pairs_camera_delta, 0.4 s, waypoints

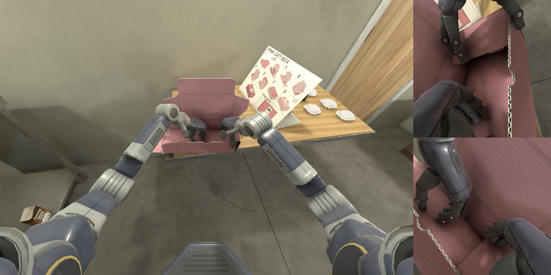R 92 -6 705, -4 56 83, -38 -77 50, 96, tips 15 -10 123, 21 106 124, 4 106 125, -12 107 122, -28 104 102. L -39 9 758, 0 65 76, -86 38 -33, 25, tips 15 -26 124, 21 -67 125, 4 -66 125, -12 -68 122, -28 -70 109. Base. Head 0 49. Camera 1366, 0 -66 -75

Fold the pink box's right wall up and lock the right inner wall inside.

R: position x=+7 y=+12 z=-5 rotation rx=-1.8 ry=-4.8 rz=-6.5 grip=-7 thumb thumb_x=+0 thumb_y=+7 thumb_z=+2 index index_x=+0 index_y=-6 index_z=+1 middle middle_x=+0 middle_y=-8 middle_z=+0 ring ring_x=-1 ring_y=-8 ring_z=+1 little little_x=+0 little_y=-4 little_z=+2 | L: position x=-1 y=+8 z=+8 rotation rx=-0.4 ry=-0.2 rz=+0.2 grip=-7 thumb thumb_x=+0 thumb_y=-1 thumb_z=+1 index index_x=-1 index_y=+0 index_z=+1 middle middle_x=+0 middle_y=-1 middle_z=+0 ring ring_x=+0 ring_y=+0 ring_z=+0 little little_x=+0 little_y=+0 little_z=+0 | base forward=+0 left=+0 turn_left=+0.0
